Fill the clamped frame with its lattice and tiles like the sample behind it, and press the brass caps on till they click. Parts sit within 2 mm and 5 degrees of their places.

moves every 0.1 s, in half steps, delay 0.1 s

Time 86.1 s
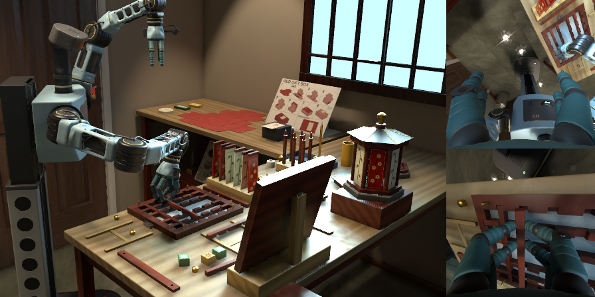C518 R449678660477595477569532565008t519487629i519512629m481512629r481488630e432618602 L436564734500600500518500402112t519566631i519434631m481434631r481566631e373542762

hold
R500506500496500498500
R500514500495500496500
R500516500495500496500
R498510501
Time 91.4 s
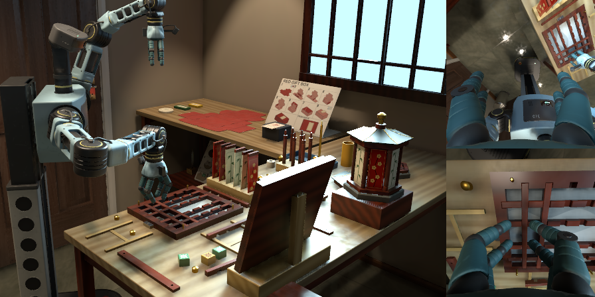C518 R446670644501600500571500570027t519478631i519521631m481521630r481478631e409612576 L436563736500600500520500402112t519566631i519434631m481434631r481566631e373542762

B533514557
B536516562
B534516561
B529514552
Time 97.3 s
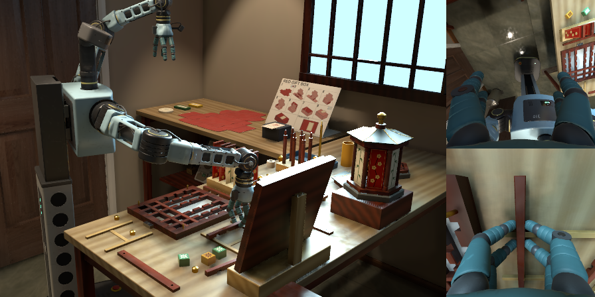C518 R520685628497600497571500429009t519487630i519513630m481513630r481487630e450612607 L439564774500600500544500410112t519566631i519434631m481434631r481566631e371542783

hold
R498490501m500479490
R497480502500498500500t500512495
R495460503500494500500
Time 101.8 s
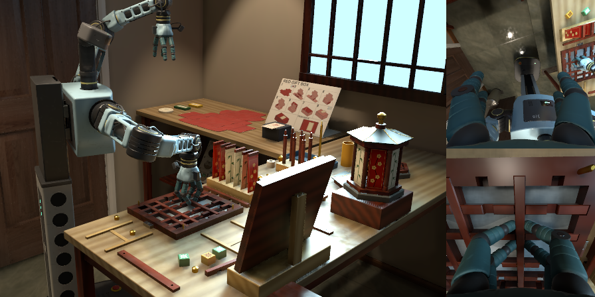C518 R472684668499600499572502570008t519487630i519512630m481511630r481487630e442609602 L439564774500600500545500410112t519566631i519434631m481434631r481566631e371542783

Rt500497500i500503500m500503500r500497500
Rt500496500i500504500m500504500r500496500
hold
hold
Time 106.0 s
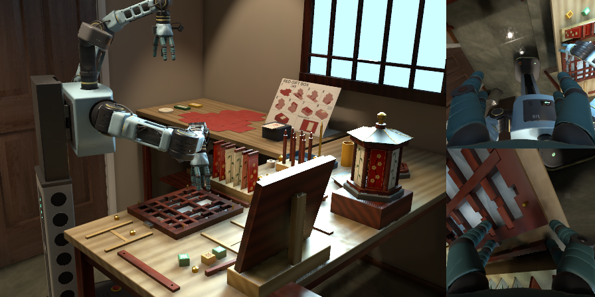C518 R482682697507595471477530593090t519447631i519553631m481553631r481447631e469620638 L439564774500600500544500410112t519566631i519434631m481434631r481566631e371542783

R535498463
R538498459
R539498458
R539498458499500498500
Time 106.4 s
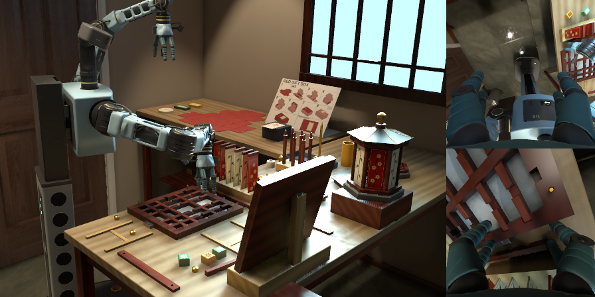C518 R489682690507596471477530593090t519447631i519553631m481553631r481447631e468618633 L439564774500600500544500410112t519566631i519434631m481434631r481566631e371542783

R539498458
R539498458
R539498460
R537498461
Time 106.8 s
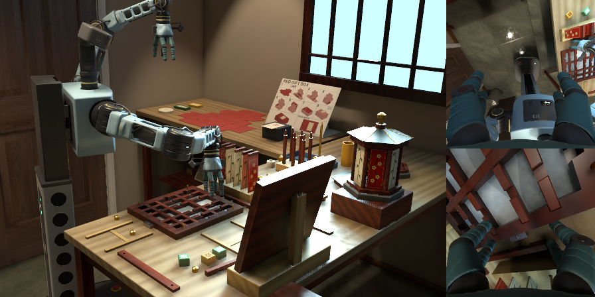C518 R496682683507595471477530593090t519447631i519553631m481553631r481447631e466617629 L439564774500600500544500410112t519566631i519434631m481434631r481566631e371542783

R528498470
R519498478
R506494491
R497492502
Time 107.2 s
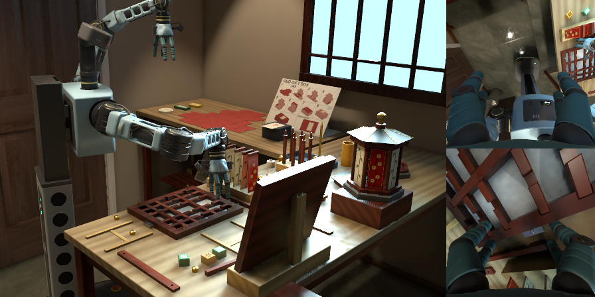C518 R501682678507595471477530593090t519447631i519553631m481553631r481447631e464616626 L439564774500600500544500410112t519566631i519434631m481434631r481566631e371542783

hold
R493496504
hold
hold
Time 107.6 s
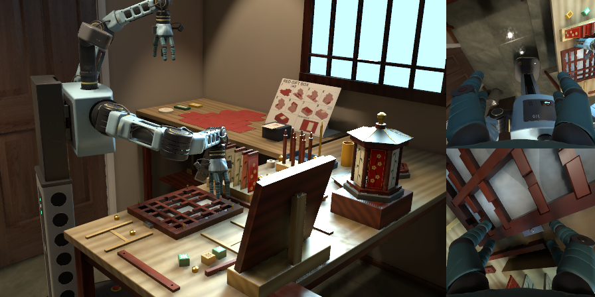C518 R500681678508595471477530592090t519447631i519553631m481553631r481447631e464616626 L439564774500600500544500410112t519566631i519434631m481434631r481566631e371542783

hold
R498492501
R498484501t500506500i500493500m500494500r500506500
R497468499500502500500t500512500i500487500m500488500r500512500
R498456494501506502500t500512500i500487500m500488500r500512500
R506446472506518501500t500512500i500488500m500488500r500512500
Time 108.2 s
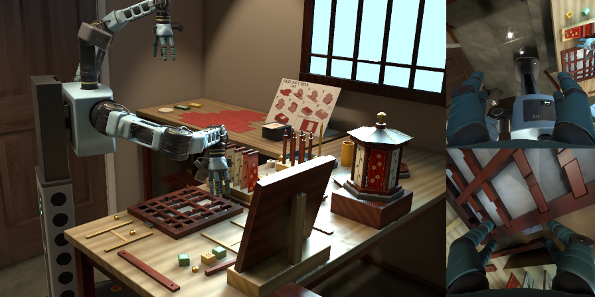C518 R500679678507595471477530593079t519453631i519548631m481548631r481452631e464616625 L439564774500600500544500410112t519566631i519434631m481434631r481566631e371542783

R515448447510534501500t500512500i500488500m500488500r500512500
R533462423514550500500t500512500i500488500m500488500r500512500
R552480411517562501500t500512500i500488500m500488500r500512500
R577492416521572499500t500512500i500488500m500488500r500512500
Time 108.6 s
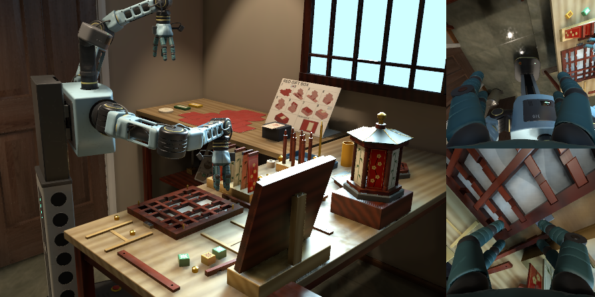C518 R503670671502597475493525597049t519468631i519533631m481534631r481467631e461613620 L439564774500600500544500410112t519566631i519434631m481434631r481566631e371542783

R595498430521578496500t500506500i500490500m500489500r500510500
R610498449521578491500t500505500i500495500m500495500r500506500e517496522
R613500462520576490500t500502500r500502500
R610500471516568487500t500506498i500493498m500493498r500507498
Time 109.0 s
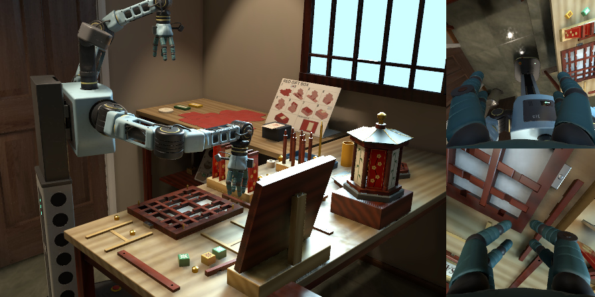C518 R518670658495599489537513592027t519479631i519522631m481522631r481478631e460612618 L439564774500600500544500410112t519566631i519434631m481434631r481566631e371542783

R599506476514558488500t500501500i500498500m500498500r500502500
R574514482510540489500
R547520491505526492500
R522520497501512494500t500499500r500499500
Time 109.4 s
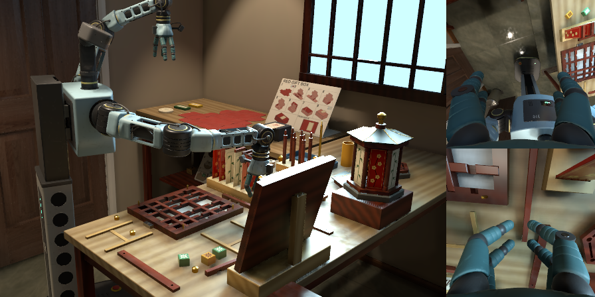C518 R536671653497600499568502574021t519482631i519519631m481519631r481481631e465613627 L439564774500600500544500410112t519566631i519434631m481434631r481566631e370542783

R507514500
hold
R498502501
R497500502
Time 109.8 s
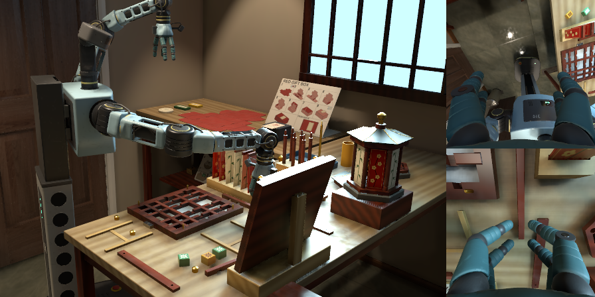C518 R539674653499600500572500570022t519481631i519519631m481520631r481481631e466614629 L439564774500600500544500410112t519566631i519434631m481434631r481566631e370542783

hold
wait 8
R497496502
hold
hold
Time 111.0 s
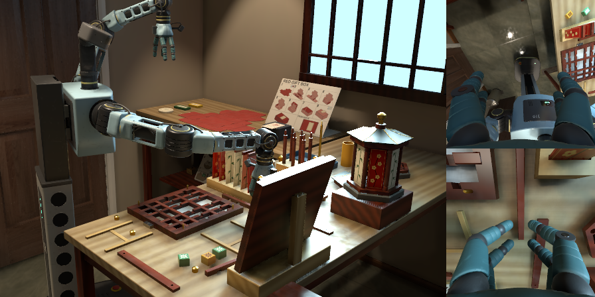C518 R539674653500600500571500570022t519481631i519519631m481520631r481481631e466614629 L439564774500600500544500410112t519566631i519434631m481434631r481566631e370542783

hold
R496510501
R497524502
R497542502
R497550502
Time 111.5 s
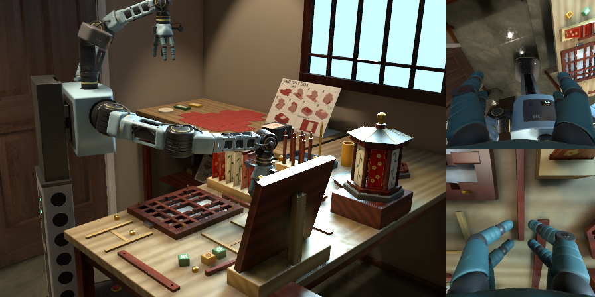C518 R539676653500600500571500570022t519481631i519519631m481520631r481481631e466615629 L439564774500600500544500410112t519566631i519434631m481434631r481566631e370542783

R497544502
R497530502t500501500m500499500
R496516501t500505499i500492498m500492498r500508498
R496508501t500503500i500497500m500497500r500503500
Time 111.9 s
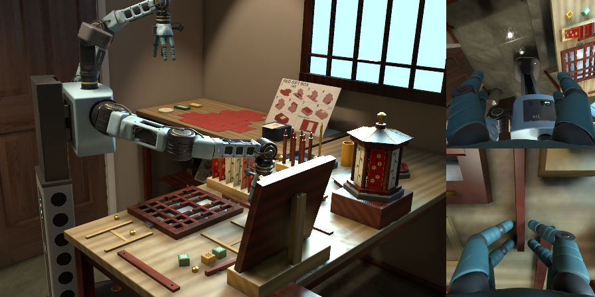C518 R539684654500600500571500570022t519481631i519519631m481520631r481481631e467617631 L439564774500600500544500410112t519566631i519434631m481434631r481566631e370542783

Rt500506498i500490497m500490497r500510497
Rt499500500i500500501m500500501r500500501
Rt500499501i500502501m500502501r500498501
Rt500502500i500497499m500496499r500504499
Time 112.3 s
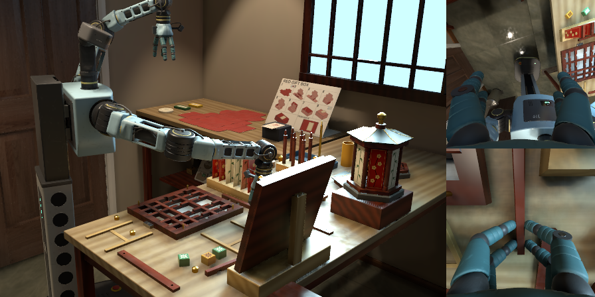C518 R539685653500600500571500570012t519485630i519514630m481514630r481486630e467618631 L439564774500600500544500410112t519566631i519434631m481434631r481566631e370542783

Rt500510496i500485493m500484493r500516493
Rt500517492i500475487m500475487r500525487
Rt500516492i500475487m500475486r500525486
Rt500515493r500524487
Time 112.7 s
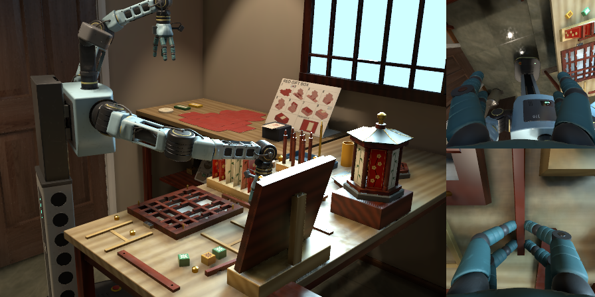C518 R539685653500600500571500570008t518487629i519512629m481512630r481488630e467618631 L439564774500600500544500410112t519566631i519434631m481434631r481566631e370542783

Rm500476487
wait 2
R497492499
R497482499
R496464501
R490448499498498501500
R468434495496498505500
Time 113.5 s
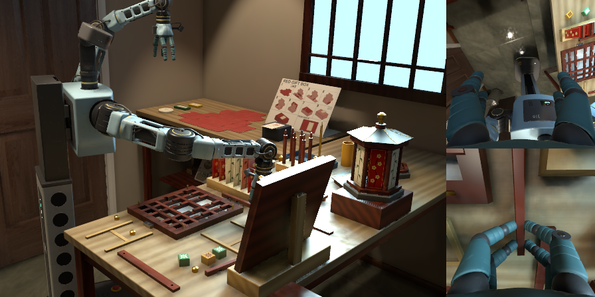C518 R539683653500600500571500570008t518487629i519512629m481512630r481488629e466617630 L439564774500600500544500410112t519566631i519434631m481434631r481566631e370542783

R436430487491500508500
R401440476489502512500
R373458471487502516500e447474420
R354478467484502520500e439476421
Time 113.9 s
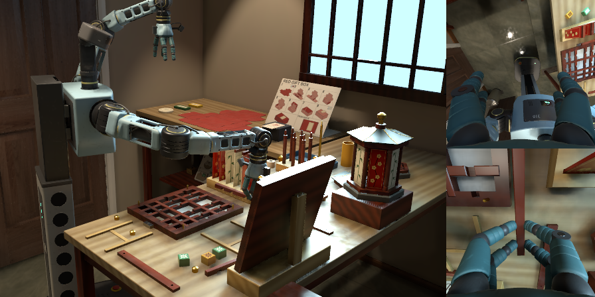C518 R530672651497600496571505570008t518487629i519512629m481512630r481488629e462613622 L439564774500600500544500410112t519566631i519434631m481434631r481566631e370542783

R346492465481502522500
R346500465482502524500
R351506466484502523500
R368516469486502519500
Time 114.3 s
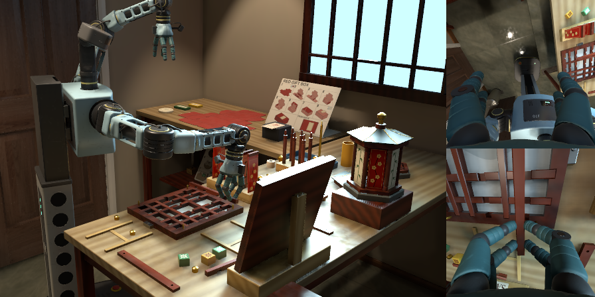C518 R505669645486598485571520568008t518487629i519512629m481512630r481488629e451609608 L439564774500600500544500410112t519566631i519434631m481434631r481566631e371542783

R390528474488502515500
R427538483
R458540491495500508500
R483532497499500506500
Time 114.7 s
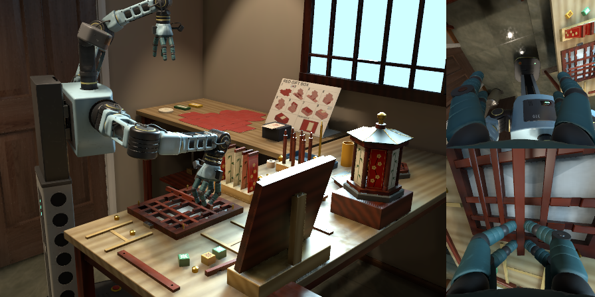C518 R486674640479595479569530566008t518487629i519512629m481512630r481488629e442607601 L439564774500600500544500410112t519566631i519434631m481434631r481566631e371542783

R493520500
hold
hold
hold
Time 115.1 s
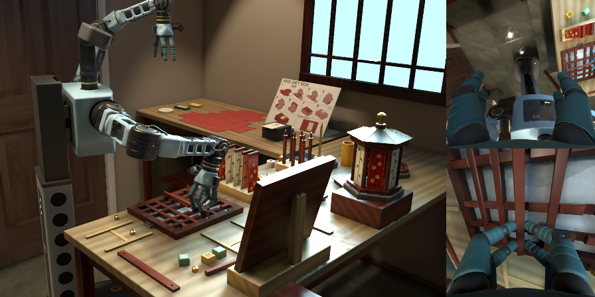C518 R484678640476595478568533565008t518487629i519512629m481512630r481488629e442608601 L440564774500600500544500410112t519566631i519434631m481434631r481566631e371542783

hold
hold
R498506501501500502500
R499512503505500504500
R498512501
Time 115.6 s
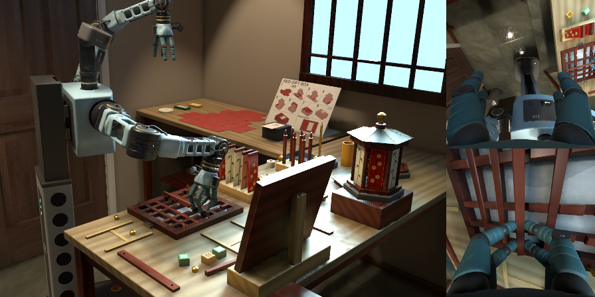C518 R484678640476595478568532565008t518487629i519512629m481512630r481488629e442608601 L439564774500600500544500410112t519566631i519434631m481434631r481566631e371542783

R500508500
R502504496500498500500
R504502495499498498500
R502502496495498496500
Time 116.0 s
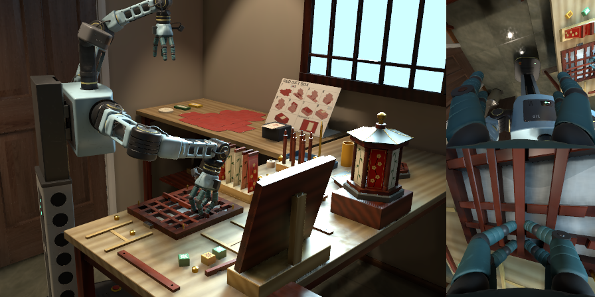C518 R484680640474595480568532566008t518487629i519512630m481512630r481488629e442608602 L439564774500600500544500410112t519566631i519434631m481434631r481566631e371542783

R502504499494500494500
R500504500
R500504500498500497500
R501502502502500496500
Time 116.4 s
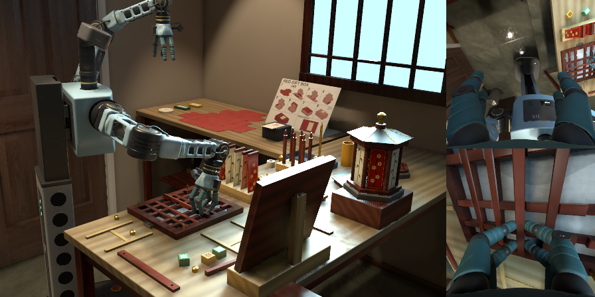C518 R485681639477595477568533566008t518487629i519512629m481512630r481488629e443609602 L439564774500600500544500410112t519566631i519434631m481434631r481566631e371542783

R502502503507502493500
R500502500516502485500
R496504498524502475500
R494506494530500469500
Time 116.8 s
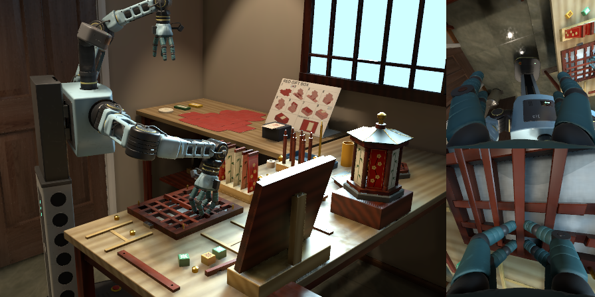C518 R485681640480596481570528566008t518487629i519511629m481511629r481487630e441608601 L439564774500600500544500410112t519566631i519434631m481434631r481566631e371542783

R491508494531500468500
R492508495524500475500
R493508497t500511496i500482492m500482492r500519491
R496508498506500494500t500504499i500494498m500494498r500507498
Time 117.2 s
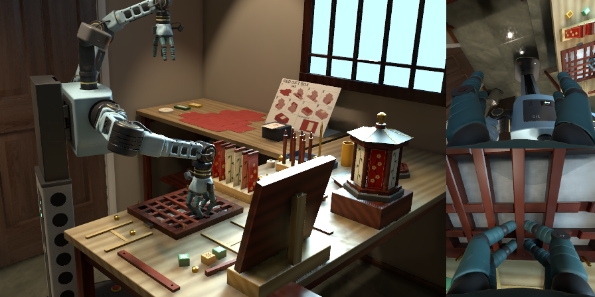C518 R484683639497600497573504569008t518487629i519511629m481511630r481487630e429603595 L439564774500600500545500410112t519566631i519434631m481434631r481566631e371542783

R497506499t500499500i500501500m500501500r500499500
Rt500497500i500503500m500503500r500497500
Rt500495500i500504500m500504500r500495500
hold
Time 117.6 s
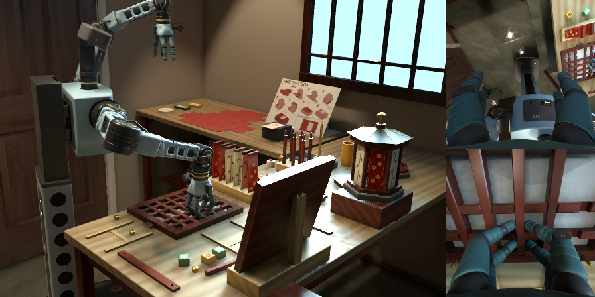C518 R484684639500600500573500569012t518485630i519513630m481514630r481485630e427602595 L439564774500600500545500410112t519566631i519434631m481434631r481566631e371542783

Ri500505500m500504500r500497500
Rt500498500i500505500m500505500r500497500
Rt500498501i500505501r500497501
Rt500498501m500503501r500497501
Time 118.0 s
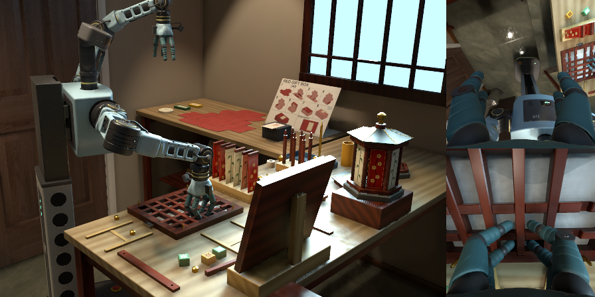C518 R484684639500600500573500569021t518481630i519518630m481518630r481481630e427602595 L439564774500600500544500410112t519566631i519434631m481434631r481566631e371542783

Rt500498501m500502501
hold
Ri500501500
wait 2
R497492502
R498484501t500501500i500499500m500499500r500501500
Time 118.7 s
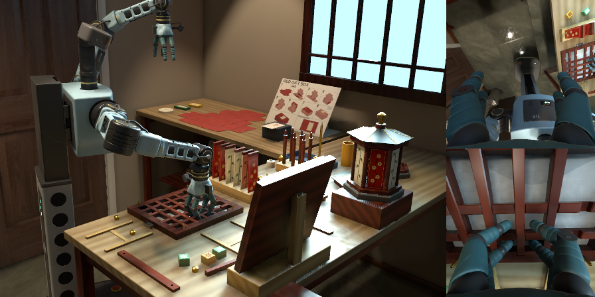C518 R484684639500600500573500569027t518478631i519522631m481522631r481479631e427602595 L439564774500600500544500410112t519566631i519434631m481434631r481566631e371542783

R497466499500502500500t500505499i500493498m500493498r500507498e487502494
R501450494500508500500t500501500i500499500m500499500r500501500
R515438471502524496500t500505499i500492498m500492498r500508498
R530438444504540495500t500499501i500501501m500501501r500499501
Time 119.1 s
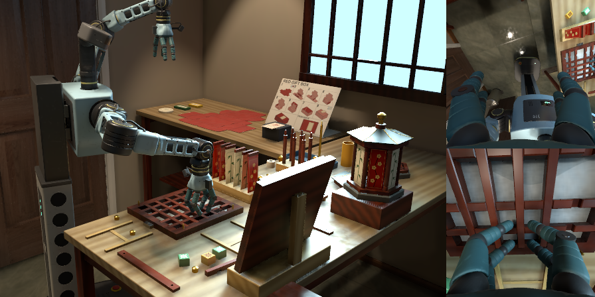C518 R484678638500600500574500567021t518481631i519519630m481519631r481482630e426602594 L439564774500600500544500410112t519566631i519434631m481434631r481566631e371542783

R548452416505558492500r500498501
R559470400505572490500t500498500
R563486392504580488500
R565494391501584487500m500501500
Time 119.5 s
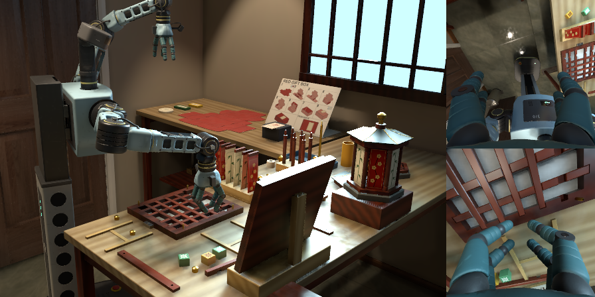C518 R493670624505600502593494536022t518481631i519519631m481519631r481481631e421601593 L439564774500600500544500410112t519566631i519434631m481434631r481566631e371542783

R562496395501586487500e511508502
R561498396498588487500e517510503
R561498396496588486500e525514505
R562498395493586486500
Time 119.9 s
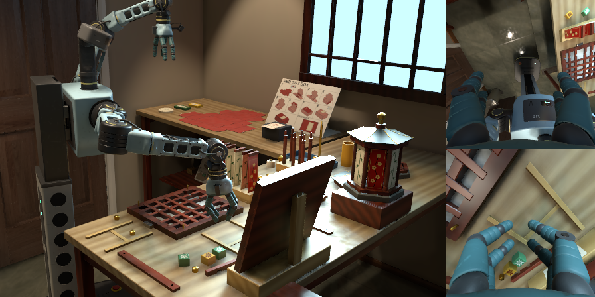C518 R504670605512599499598488486022t518480631i519519631m481519631r481481631e422601593 L439564774500600500544500410112t519566631i519434631m481434631r481566631e371542783

R566500392493584486500
R566500392491582487500
R564502396491572489500
R557506408492560491500
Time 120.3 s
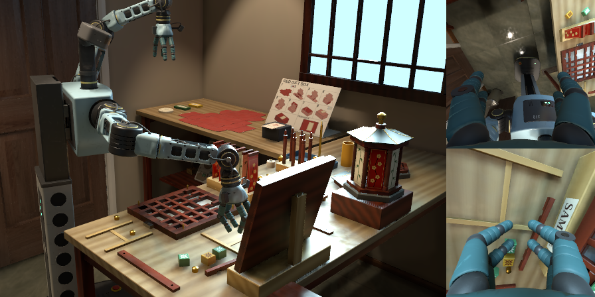C518 R516670586516598488578480441023t518480631i519519631m481519631r481481631e430604595 L439564774500600500544500410112t519566631i519434631m481434631r481566631e370542783

R541516430493544493500
R526522456494528494500
R512520478494514499500
R503514491
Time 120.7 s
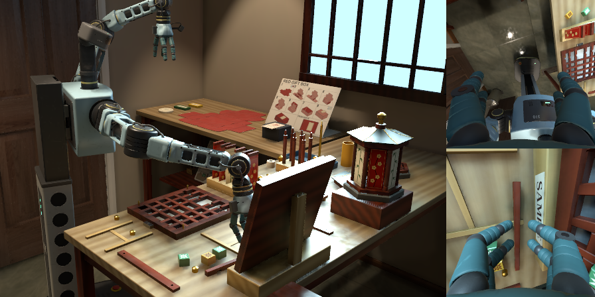C518 R523673574515597482560476424023t518480631i519519631m481519631r481481631e440607600 L439564774500600500544500410112t519566631i519434631m481434631r481566631e370542783

R499508498497502499500
hold
hold
hold
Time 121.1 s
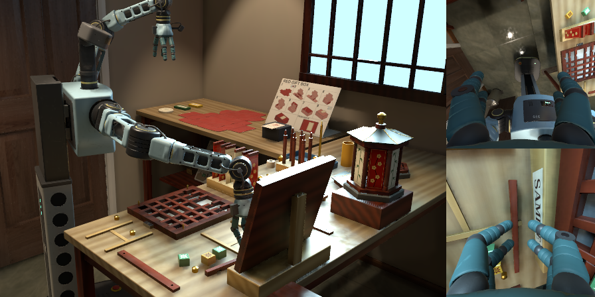C518 R524675574515597480559475423023t518480631i519519631m481519631r481481631e442607601 L439564774500600500544500410112t519566631i519434631m481434631r481566631e370542783

R495508503
R494522506502500499500
R494540506
R495550503
R497544502
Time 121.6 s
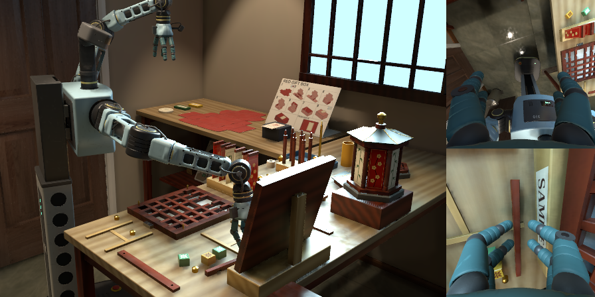C518 R523679574515597481559476423023t518480631i519519631m481519631r481481631e442608602 L439564774500600500544500410112t519566631i519434631m481434631r481566631e370542783

R498530501t500503500i500497500m500497500r500503500
R498516501t500503499i500494498m500493498r500507498
R497508502t500502500i500498500m500498500r500502500
Rt500504498i500492497m500492497r500508497
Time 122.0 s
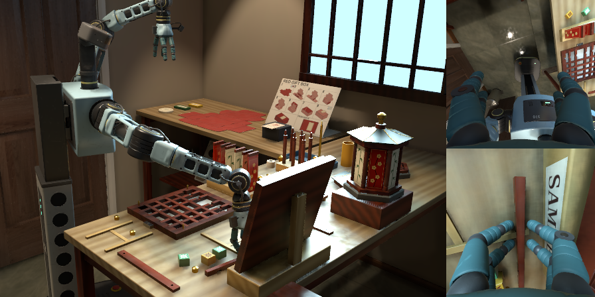C518 R523685574515597481559476423018t518483630i519517631m481517631r481483631e443609602 L439564774500600500544500410112t519566631i519434631m481434631r481566631e370542783

Rt500509497i500485494m500485494r500514494
Rt500509497r500514494
Rt500504499i500493498m500492497r500509497
Rt500507498i500490496m500489496r500513495
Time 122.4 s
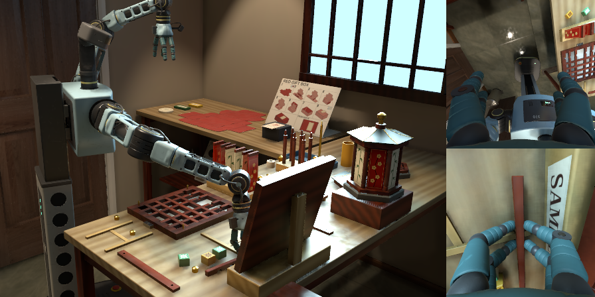C518 R523686574515597481559476423010t518486629i519512629m481512629r481487630e443609602 L439564774500600500544500410112t519566631i519434631m481434631r481566631e370542783

Rt500508497i500488495m500487495r500515494
hold
Ri500487494m500486494
Rt500508497i500486494r500515493
Rm500485493r500516493
Rt500509497
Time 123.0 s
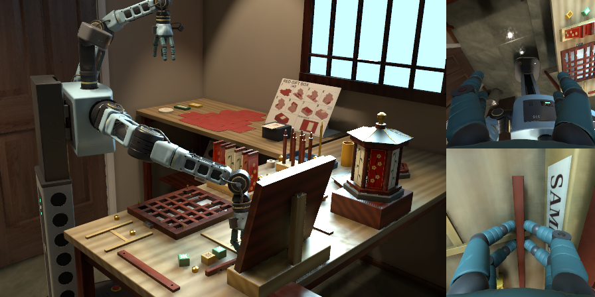C518 R523685574515597481559476423009t518486629i519512629m481512630r481487630e443609602 L439564774500600500544500410112t519566631i519434631m481434631r481566631e370542783

R497496499t500509496i500485493m500484492r500517492
R497490499t500510496
R498480501m500483493r500518492
R496462505500498500500i500484493m500483492r500519491
